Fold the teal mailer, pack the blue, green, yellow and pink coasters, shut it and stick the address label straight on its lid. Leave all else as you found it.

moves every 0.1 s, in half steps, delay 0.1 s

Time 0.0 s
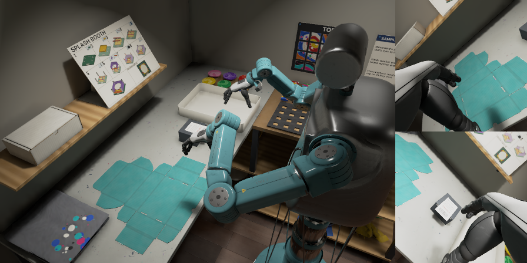C539 R534708558500600500407500538096t515488623i521606624m504606625e613705557 L491703469500600500593500462096t515512623i521394624m504394625e507674389

hold
B502503499
B508511497
B516522494
B523532490
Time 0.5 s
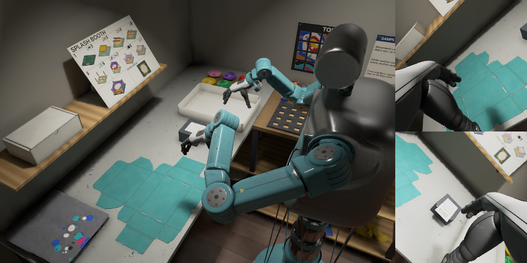C539 R533708557500600500408500538096t515488623i521606624m504606625e611705556 L489703468500600500592500462096t515512623i521394624m504394625e504674388

B529540488
B533546486
B536549485
B537550485
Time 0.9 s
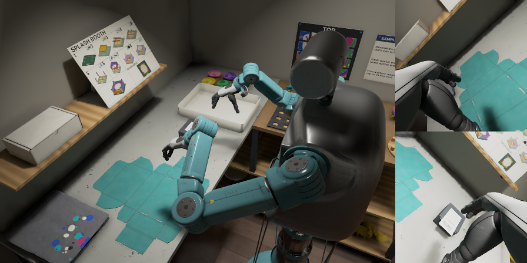C539 R517708547500600500409500542096t515488623i521606624m504606625e598705545 L470703461500600500591500458096t515512623i521394624m504394625e485674381

B535549485
B532545486
B528538488
B522530491
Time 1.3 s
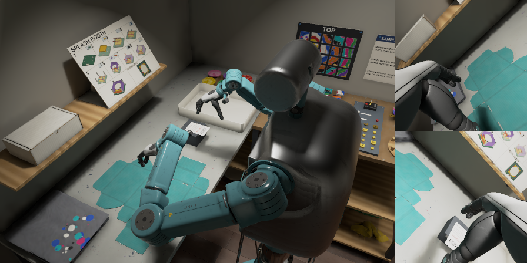C539 R499708537500600500411500546096t515488623i521606624m504606625e579705531 L448703453500600500589500454096t515512623i521394624m504394625e460674373

B514520494
B507510497
hold
hold
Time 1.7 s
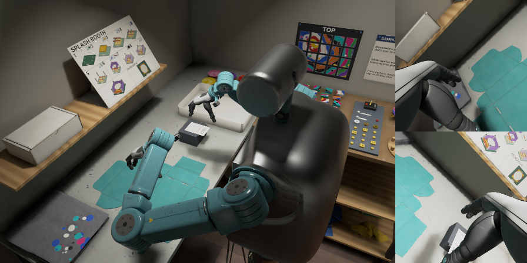C539 R492708534500600500412500547096t515488623i521606624m504606625e571705526 L440704451500600500588500453096t515512623i521394624m504394625e448674370

hold
hold
hold
hold
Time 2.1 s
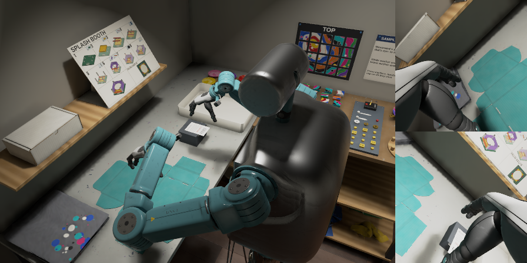C539 R493708535500600500412500547096t515488623i521606624m504606625e571705526 L441703451500600500588500453096t515512623i521394624m504394625e448674370

hold
R500502500 L500502500
R500512500e503510504 L500512500e507534505
R500530500e504524507 L500530500e513568512
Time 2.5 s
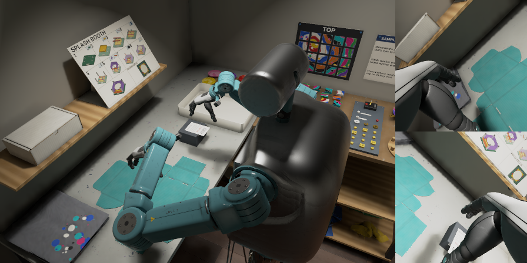C539 R493708535500600500412500547096t515488623i521606624m504606625e571705526 L441704451500600500588500453096t515512623i521394624m504394625e448674370

R500546500e506538509 L500546502e515588513
R498554500e507542507 L498554500e516590511
R498554500e507542507 L498554500e515584511
R500546500e504540507 L500548500e511574512
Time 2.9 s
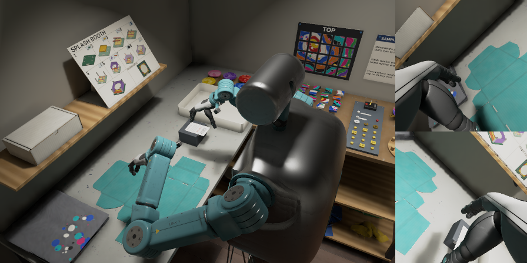C539 R493718535500600500412500547096t515488623i521606624m504606625e572712527 L441714451500600500588500453096t515512623i521394624m504394625e451691372

R500540500e500540508 L500542500e509570513
R500538502e500538510 L500540500e511572516
R500532500e496536513 L502532500e510570520
R500518500e496522513 L502518500e513554522
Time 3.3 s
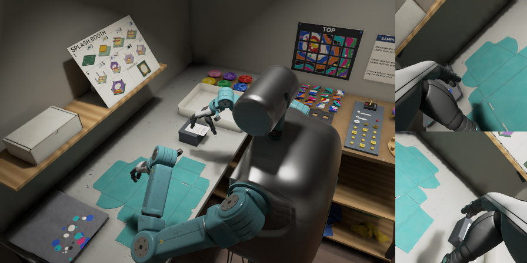C539 R493727535500600500412500547096t515488623i521606624m504606625e573720529 L440723451500600500588500453096t515512623i521394624m504394625e453706374

R502504500e500506508 L500504500e509528515
hold
hold
hold
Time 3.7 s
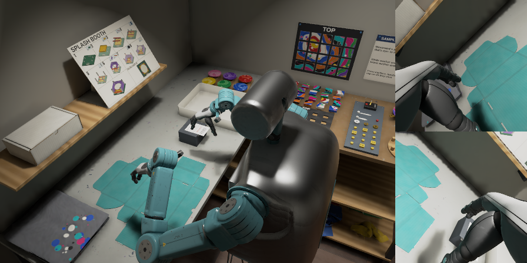C539 R493728535500600500412500547096t515488623i521606624m504606625e573723531 L441724451500600500588500453096t515512623i521394624m504394625e455714377

R498502500
R494506499500498500500t500504501i500497501m500496500 L493504497500502500500t500497501i500503501m500504500
R475516499501490504500t500509501i500491501m500491500 L478518492503510504500t500491501i500509501m500509500
R455530499502480508500t500510501i500489501m500488500 L456534484507520507500t500488501i500511501m500512500
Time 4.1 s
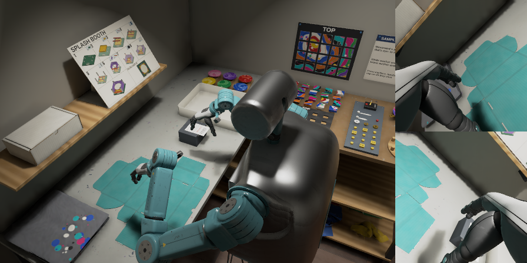C539 R492729535500600500411500546096t515490624i521604625m504604625e573723531 L440724451500600500587500452096t515511624i521396625m504396625e455714377

R430544498503468514500t500513500i500488500m500488500 L432554477510532508500t500489500i500512500m500512500
R414556497503460516500t500512500i500489500m500488500 L417564472510538510500t500489500i500511500m500512500
R406562498504458518500t500512500i500489500m500488500 L412570469513542512500t500488500i500511500m500512500
R406562498502458520500t500513500i500489500m500488500 L410570467515542511500t500486500i500511500m500512500
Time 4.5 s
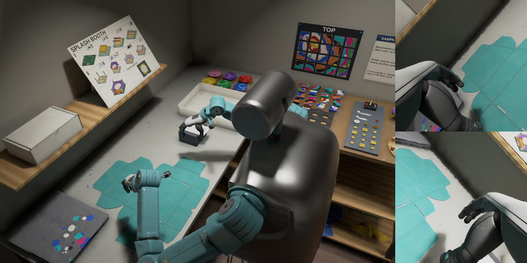C539 R477739534491600501403491524068t515505624i521588626m504589625e570725528 L425736446494600507574509433069t515496624i521412626m504411625e457715361

R406564498502456520500t500512500i500489500m500488500 L409572465515542511500t500488500i500511500m500512500
R411566502504460518500t500506500i500493500m500493500 L410572467513540512500t500489500i500510500m500510500
R424574507503470514500t500508499i500494499m500497499 L418580478511532512500t500496500i500503500m500502500
R441576510502480510500t500499500i500497500m500497500 L433580489508520509500t500502500i500501500m500501500
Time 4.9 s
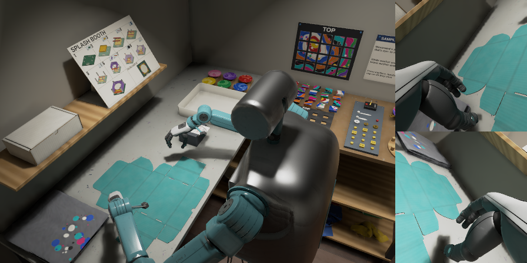C539 R457752534479598498402479495044t515517624i521576626m504576625e561726526 L406751440490598518550520416041t515481625i521425626m504425625e459713349

R461566510t500503500i500497500m500497500 L457572500505510503500t500499500i500502500m500502500
R477546509t500507499i500495499 L475552507t500492499i500507499m500504499
R491524504t500499500i500499500m500499500 L489526506500500502500t500499500i500501500m500501500
Rt500502500i500498500m500499500 Lt500499500i500499500m500501500
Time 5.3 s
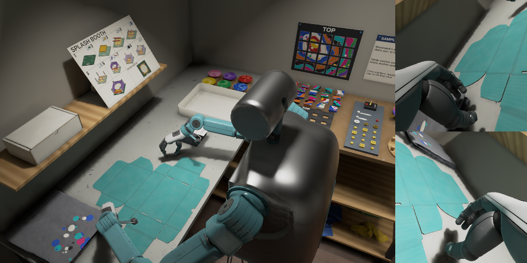C539 R450764536476597497404476489035t515523624i521571625m504573625e553726523 L398764440490597522544524413035t515478624i521429625m504427625e458714354

Rt500498501i500501501 Li500499500
hold
R500502502i500501500 L500502500
R500512502 L500512500
R500526502 L500526502
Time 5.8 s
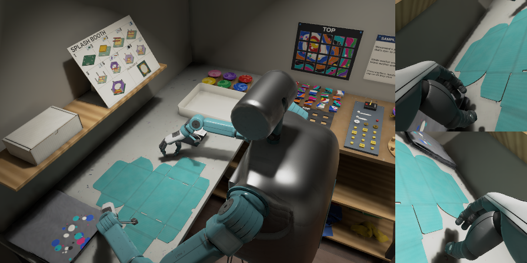C539 R450765536476597497404476489037t515521625i521572626m504573625e553726523 L398764441489597522544524413037t515479624i521428625m504428625e458715354

R500534500 L500534502
R500532500 L500534502
R500528500 L500528500
R502524500 L502524500
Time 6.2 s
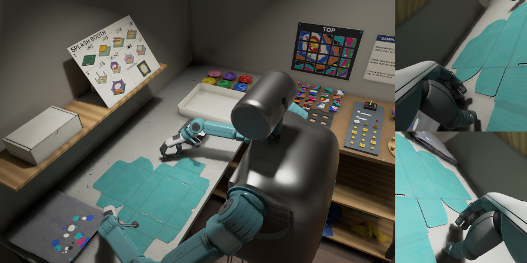C539 R450770537476597497404476489037t515521625i521572625m504573625e552727522 L398770441489597522544524413037t515479624i521428625m504428625e459717356

R511516494 L515516493
R526510487500498500500 L534508485500498500500
R534510485500496500500t501498500 L545506479
R536508485500496500500 L549506478500496500500
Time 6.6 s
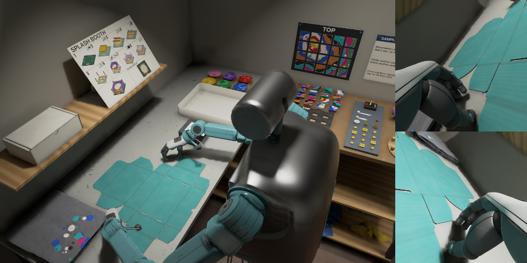C539 R452773536476597497404476488033t514525624i521572625m504573625e554728521 L401773440489597522544525414034t515476624i521428625m504428625e461718354

R526508489t501494501 L534504485t501505501
R513506495500498498500t502493501 L517504493
Rt502492501 Lt501506501
Rt502491501 Lt501506501
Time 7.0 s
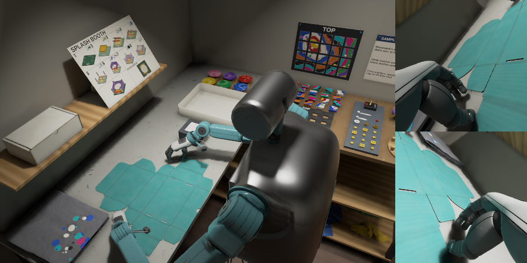C539 R457773533476597497404475486032t515526624i521572625m504573625e560729521 L408773437488597522545525415033t515476624i521428625m504428625e464719348

Rt501491501 Lt501507501
Rt501491501 B498500500
Rt500491501 Lt501507501 B488500500
Rt500491501 Lt501508501 B472500500
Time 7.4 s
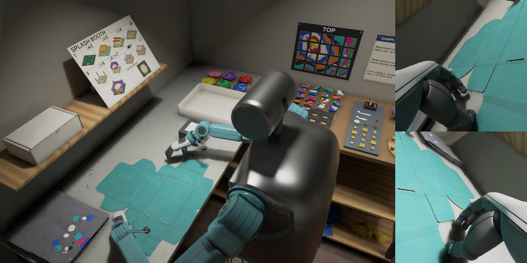C539 R457773534476597497404476486034t516523624i521572625m504573625e560729521 L408773437488597522545525415034t515477624i521428625m504428625e465719348

Rt501490501 L507506495 B458500500
Lt502509501 B451500500
R505508497t501491501 B452500500
Rt501492501 B461500501
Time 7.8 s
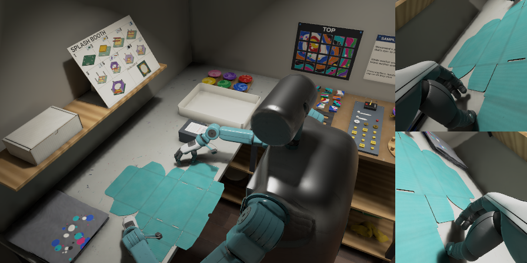C539 R471773526476597497404476486037t515520624i521572625m504573625e574729514 L422773429488597522545525414036t515479624i521428625m504428625e479719340

B476500501
Rt501494501
Rt501495501
Rt501496501
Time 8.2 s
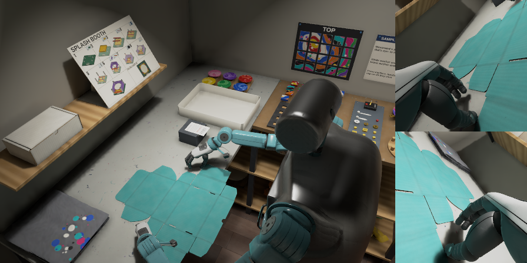C539 R482772520476597497404475486040t515518624i521572625m504573625e584729508 L433773423488597522546525415038t516481625i521428625m504428625e489719335

Rt499499501 Lt499502500
Rt498501501 Lt498500500
Rt498502500 Lt497499500
Rt498502500 Lt497498500
